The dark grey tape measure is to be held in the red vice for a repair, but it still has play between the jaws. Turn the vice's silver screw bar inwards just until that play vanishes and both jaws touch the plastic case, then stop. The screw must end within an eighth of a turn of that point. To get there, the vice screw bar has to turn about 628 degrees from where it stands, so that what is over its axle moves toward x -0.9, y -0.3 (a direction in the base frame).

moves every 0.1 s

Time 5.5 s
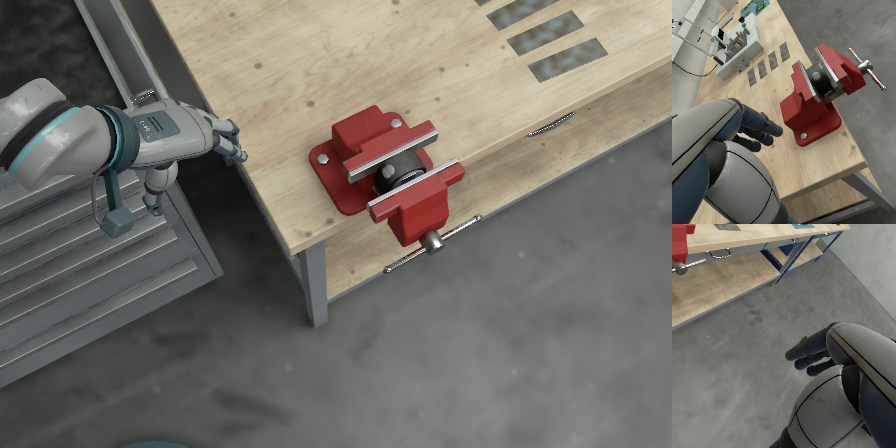C568 R529656229499600500578500563093t515490622i521603619m504605623r487605619l472601598e452607148 L461663329500600501422500437093t515510622i521397619m504395623r487394619l472398598e365655322

hold
Lt507496501i500497499m500499500
Lt534477501i501491496m500490498r500496499
Lt556447489i503477487m500481494r498486493l497496497
Lt551422469i505471479m500465482r497476485l494491493
Lt515413455i504474478m500470481r496471477l491485487
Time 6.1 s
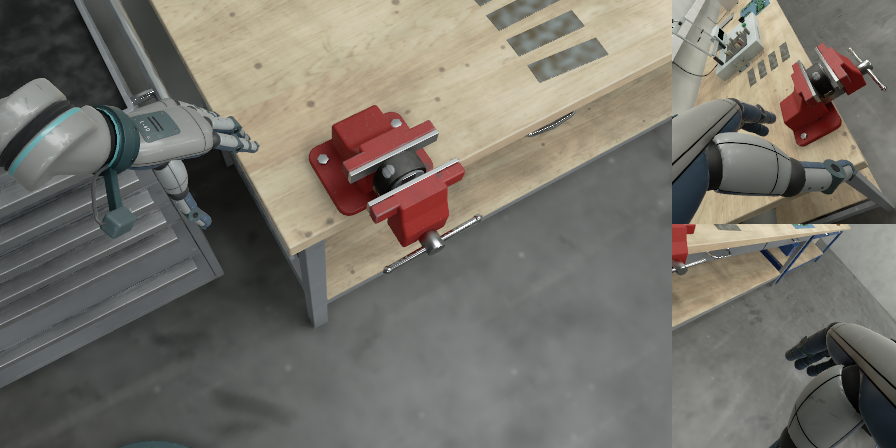C568 R529656229499600500578500563093t515490622i521603619m504605623r487605619l472601598e452607148 L461663329500600501422500437073t571463613i524375607m504374616r486381613l469394596e365655323

Lt488435462r497478481l491485485
Lt478464479i501497497m501491492r498493493l495494494
Lt486489495i499505506m500497497r499498498l498498498
Lt493505505i493527521m500518514r500506506
Lt492521512i491556527m499566521r502545522l502519514
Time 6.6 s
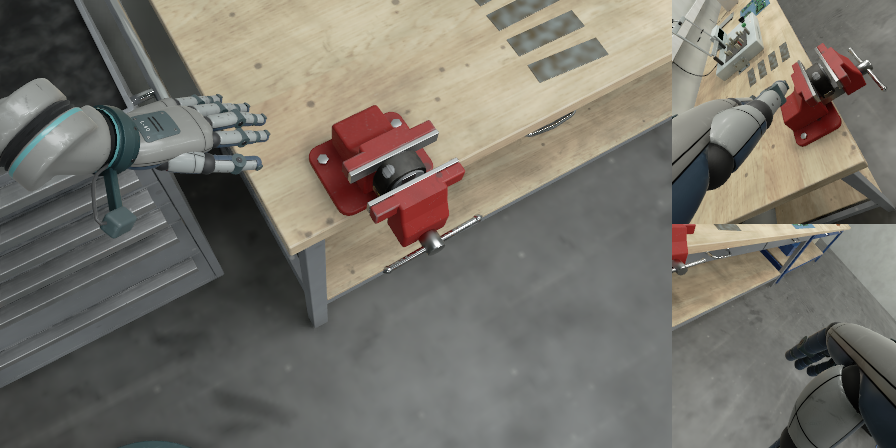C568 R529656229499600500578500563093t515490622i521603619m504605623r487605619l472601598e452607148 L461663329500600501422500437021t558399577i524370603m504358604r483362598l461382584e365655323

Lt484535511i493574518m501595499r506589508l510557516
Lt472543502i498558506m502585471r508594476l516576496
Lt473536496m501547466l515563476
Lt482522495m500516480
Lt490511496i500502499m501505492r501505491l508508485
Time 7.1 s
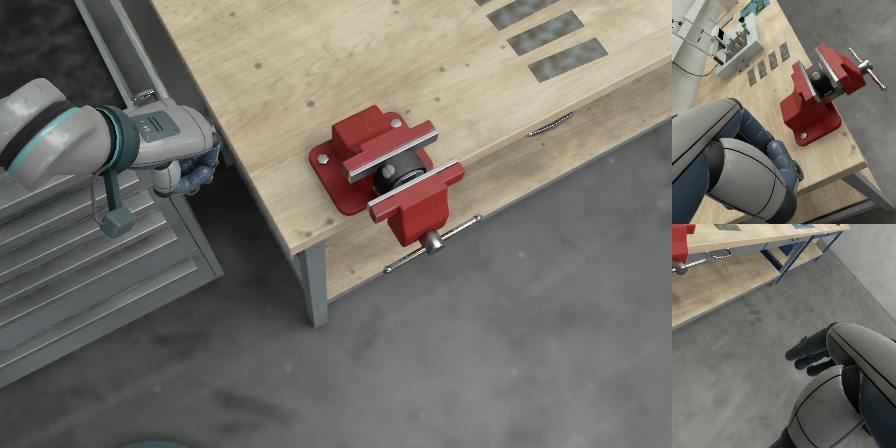C568 R529656229499600500578500563093t515490622i521603619m504605623r487605619l472601598e452607148 L461663329500600501422500437000t527450584i517444621m506462590r491466585l478465579e365655322

Lt496503497i500503499r500503493l503503493
L502508497499501498500t498502499r500502495l502501495
L506521493497501496500t498502498i500505499l500501497
L511531488494502493500l500500498
L517537482491502491500
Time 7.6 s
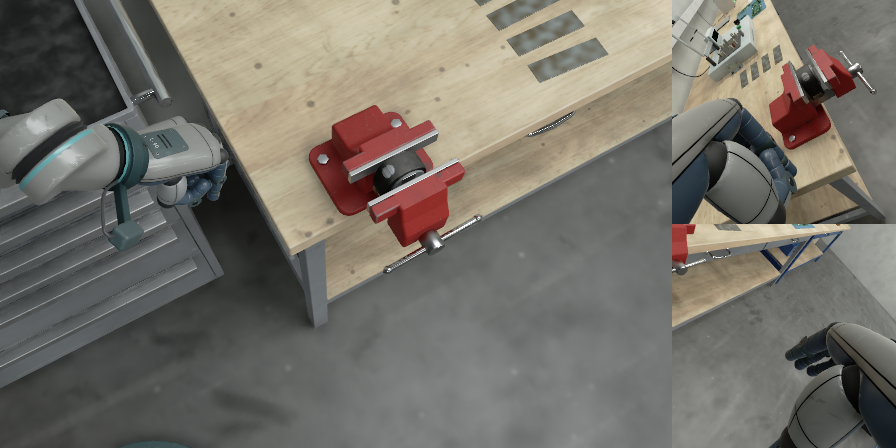C568 R529656229499600500578500563093t515490622i521603619m504605623r487605619l472601598e452607148 L464671325505600496421502438000t522455580i518449620m506464587r491469578l480468571e361657321

L523538478489502492500t499500500
L528535477490501493500
L534532476491501495500
L537528476493501498500
L539527476496500500500
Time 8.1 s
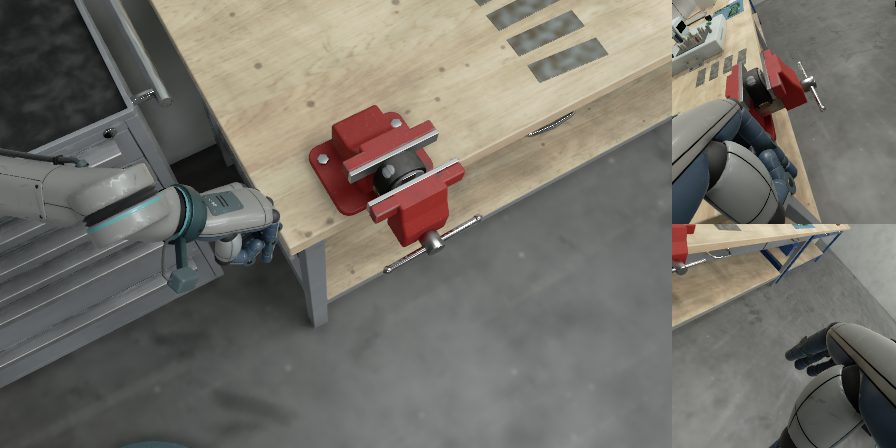C568 R529656229499600500578500563093t515490622i521603619m504605623r487605619l472601598e452607148 L480689312515597478420499440000t521455580i518450619m506464586r491469578l480468571e369660324

L539525477498499501500
L540524475500499503500
L540522475502498505500
L541519473504497506500
L542516470506495508500e570515491
